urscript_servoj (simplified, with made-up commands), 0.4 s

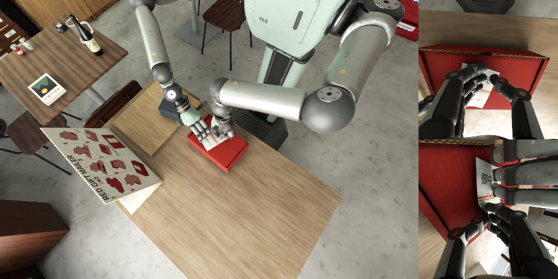R joints 82 46 -109 104 -26 8 64, 525 -39 98, 11 70 -70, 10 70 71, 0, tips 0 -6 143, 23 3 146, 0 6 147, -23 4 145. L joints 97 11 -113 102 -69 3 89, 458 23 97, 0 4 -100, 2 100 4, 4, tips 0 12 145, 23 -10 147, 0 -10 147, -23 -17 149. Torso joints 768. Base. Camera 729 229 894, -24 -28 -93, -64 77 -6
right: servoj([1.4236, 0.7957, -1.9015, 1.8160, -0.4518, 0.1399, 1.1144])
right: rq_move(255)
right: set_thumb([0.000, -0.006, 0.143])
right: set_index([0.023, 0.003, 0.146])
right: set_middle([0.000, 0.006, 0.147])
right: set_ring([-0.023, 0.004, 0.145])
left: servoj([1.6997, 0.1869, -1.9749, 1.7787, -1.2094, 0.0452, 1.5547])
left: rq_move(247)
left: set_thumb([0.000, 0.012, 0.145])
left: set_index([0.023, -0.010, 0.147])
left: set_middle([0.000, -0.010, 0.147])
left: set_ring([-0.023, -0.017, 0.149])
set_torso([0.768])
set_base([0.000, 0.000, 0.0000])

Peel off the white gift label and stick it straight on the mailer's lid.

right: servoj([1.4354, 0.7532, -1.9078, 1.7572, -0.4768, 0.2289, 1.0570])
right: rq_move(254)
right: set_thumb([0.000, 0.000, 0.140])
right: set_index([0.023, 0.002, 0.145])
right: set_middle([0.000, -0.006, 0.141])
right: set_ring([-0.023, 0.003, 0.145])
left: servoj([1.7000, 0.1866, -1.9744, 1.7765, -1.2104, 0.0478, 1.5523])
left: set_index([0.023, -0.009, 0.147])
left: set_middle([0.000, -0.010, 0.148])
left: set_ring([-0.023, -0.011, 0.147])
set_base([0.000, 0.000, -0.0006])
